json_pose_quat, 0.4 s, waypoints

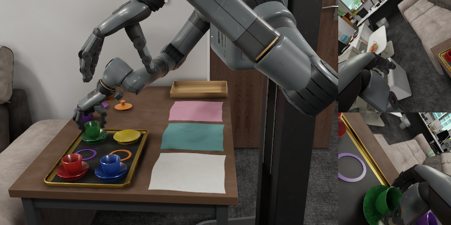R 555 -50 60, 2 -20 -98, 100 6 1, 48, tips 17 13 124, 26 78 124, 6 78 124, -14 43 56. L 415 442 389, 0 0 -100, -100 0 0, 96, tips 17 13 122, 29 -106 123, 6 -107 125, -18 -107 121. Base. Camera 377 1150 584, -7 -92 -38, -99 9 -4
{"right": {"position": [0.555, -0.050, 0.060], "rotation": [0.076, 0.681, 0.725, -0.067], "gripper": 0.048, "thumb": [0.017, 0.013, 0.124], "index": [0.026, 0.078, 0.124], "middle": [0.006, 0.078, 0.124], "ring": [-0.014, 0.043, 0.056]}, "left": {"position": [0.415, 0.442, 0.389], "rotation": [0.000, 0.707, -0.707, 0.000], "gripper": 0.096, "thumb": [0.017, 0.013, 0.122], "index": [0.029, -0.106, 0.123], "middle": [0.006, -0.107, 0.125], "ring": [-0.018, -0.107, 0.121]}, "base": [0.000, 0.000, 0.000]}

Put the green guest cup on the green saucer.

{"right": {"position": [0.555, -0.050, 0.051], "gripper": 0.033, "thumb": [0.018, 0.025, 0.123], "index": [0.025, 0.072, 0.124], "middle": [0.006, 0.073, 0.124], "ring": [-0.013, 0.043, 0.056]}}
